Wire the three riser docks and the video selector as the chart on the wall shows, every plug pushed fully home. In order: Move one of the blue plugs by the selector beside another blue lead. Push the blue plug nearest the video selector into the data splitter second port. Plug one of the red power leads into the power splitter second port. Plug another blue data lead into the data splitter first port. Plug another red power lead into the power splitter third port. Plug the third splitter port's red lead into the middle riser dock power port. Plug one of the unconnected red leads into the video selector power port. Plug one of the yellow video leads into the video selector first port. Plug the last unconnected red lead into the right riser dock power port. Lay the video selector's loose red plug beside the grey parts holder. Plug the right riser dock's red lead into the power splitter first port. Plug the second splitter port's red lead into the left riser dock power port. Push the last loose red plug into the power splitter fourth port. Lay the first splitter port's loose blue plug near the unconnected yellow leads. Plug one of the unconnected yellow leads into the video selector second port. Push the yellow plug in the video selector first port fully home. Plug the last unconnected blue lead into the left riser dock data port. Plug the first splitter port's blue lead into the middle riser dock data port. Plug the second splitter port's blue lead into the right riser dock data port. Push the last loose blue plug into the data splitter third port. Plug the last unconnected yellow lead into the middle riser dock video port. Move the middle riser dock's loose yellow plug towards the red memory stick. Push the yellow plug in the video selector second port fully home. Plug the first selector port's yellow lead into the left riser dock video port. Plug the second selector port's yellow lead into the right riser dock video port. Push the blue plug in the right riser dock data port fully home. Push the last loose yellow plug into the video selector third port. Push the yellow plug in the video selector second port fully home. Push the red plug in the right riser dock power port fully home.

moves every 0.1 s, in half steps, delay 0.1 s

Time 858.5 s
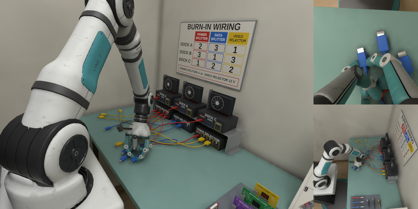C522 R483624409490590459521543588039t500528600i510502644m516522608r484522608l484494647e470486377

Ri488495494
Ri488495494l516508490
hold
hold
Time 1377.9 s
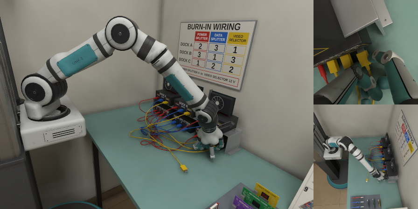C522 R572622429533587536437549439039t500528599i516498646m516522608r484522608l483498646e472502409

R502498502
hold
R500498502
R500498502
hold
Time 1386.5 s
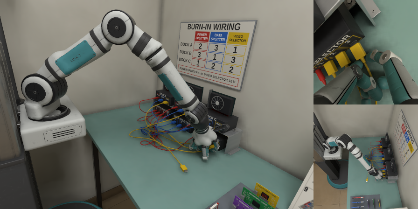C522 R568623427542586530428552454039t500528600i512496647m516522608r484522608l488496647e469498410

hold
Ri499500500
Rl502501499
Rl503501499
hold
Rl504501498
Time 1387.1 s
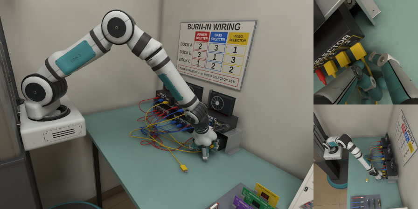C522 R568623427542586530428552454039t500528599i510497647m516522608r484522608l490497647e469498410

Ri498500500
hold
Ri497499499
R500498500i496499498l503500498
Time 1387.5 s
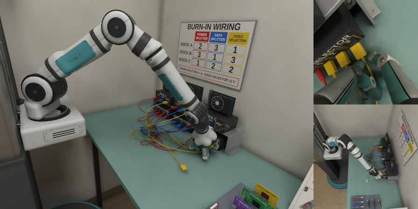C522 R568623427542586530428552454039t500528600i510497647m516522608r484522608l491497647e469498410

Ri496499497l502500498
R502496502
hold
hold
hold
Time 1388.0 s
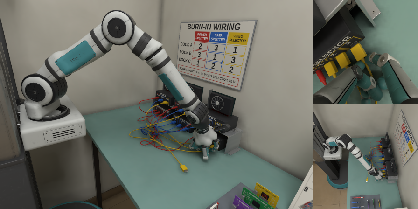C522 R569623427542586530428552454039t500528599i509498646m516522608r484522608l490498646e469498410

Ri491502496l510501496
Ri487502495l512501496
Rl512500496
Ri484500492l515499494
Ri480500488l519498490
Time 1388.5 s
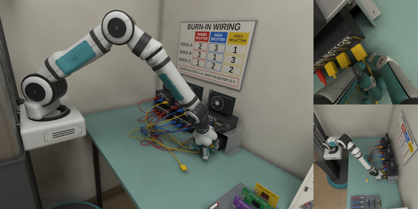C522 R569623427542586530428552454039t500528600i509499647m516522608r484522608l491499647e469498410

Ri479498487l520497488
hold
hold
hold
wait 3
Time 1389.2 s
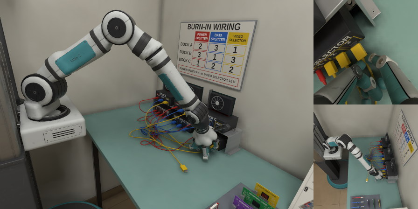C522 R569623427542586530428551454039t500528600i509498648m516522608r484522608l492499647e469498410

hold
hold
hold
hold
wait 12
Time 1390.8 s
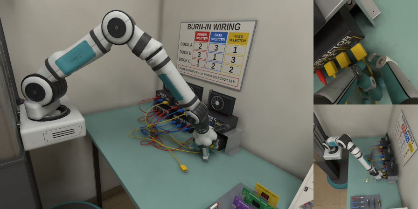C522 R569623427542586530428551454039t500528599i509498648m516522608r484522608l492499647e469498410

hold
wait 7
R502496502
R502494502
R504492504
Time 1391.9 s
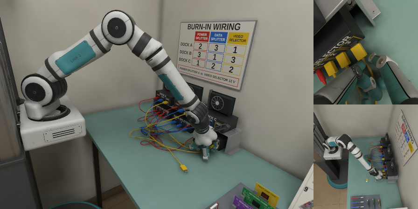C522 R569623427542586530428551454039t500528600i509498648m516522608r484522608l492499647e469498410

R504492504
R506494504
R506494504
R506496506
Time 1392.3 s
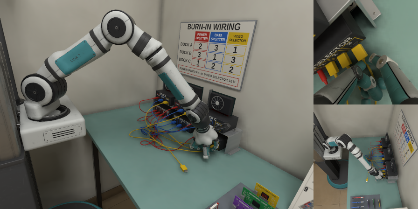C522 R569622427542586530428551454039t500528599i509500647m516522608r484522608l492500647e469498410

R508496505
hold
R506494504
hold
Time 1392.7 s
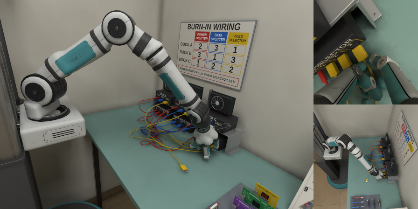C522 R570622428541586530428551454039t500528599i509501647m516522608r484522608l492501647e469498410

hold
R506496506
R506494506
hold
